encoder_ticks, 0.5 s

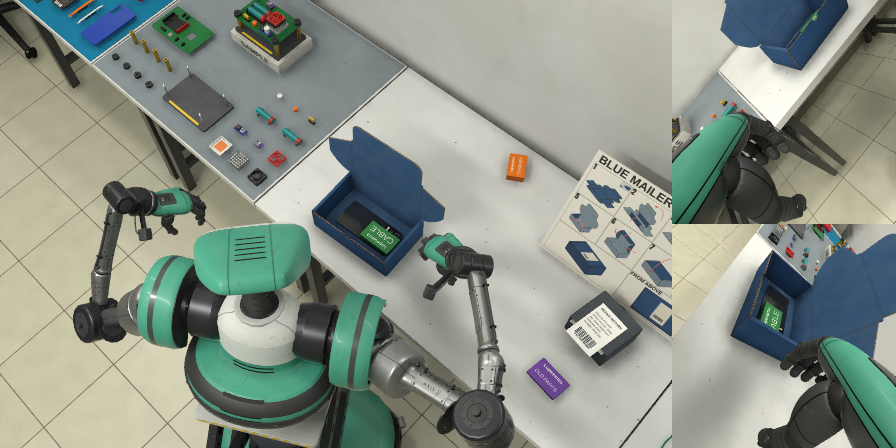R joints 73 128 -56 141 128 -49 -44, 340 -325 127, 8 -8 -99, 65 76 -1, 70, tips 15 4 125, 21 90 125, 4 89 125, -12 90 122, -27 90 109. L joints 2 45 46 142 94 -106 -17, 325 297 126, 0 0 -100, -65 76 0, 50, tips 15 -14 125, 21 -79 126, 4 -79 125, -13 -80 121, -28 -82 109. Torso joints 157. Base. Camera -412 -385 1699, 45 18 -87, 24 -97 -7
2884,3510,1413,3651,3509,1493,1547,70,15,4,125,21,90,125,4,89,125,-12,90,122,-27,90,109,2072,2558,2577,3669,3118,845,1849,50,15,-14,125,21,-79,126,4,-79,125,-13,-80,121,-28,-82,109,157,0,0,2048

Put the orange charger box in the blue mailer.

2811,3392,1425,3462,3384,1544,1536,87,15,-5,124,21,98,125,4,98,125,-12,98,121,-28,98,106,2071,2556,2579,3671,3118,843,1849,49,15,-14,125,21,-78,125,4,-79,124,-13,-80,121,-28,-83,109,157,0,0,2048
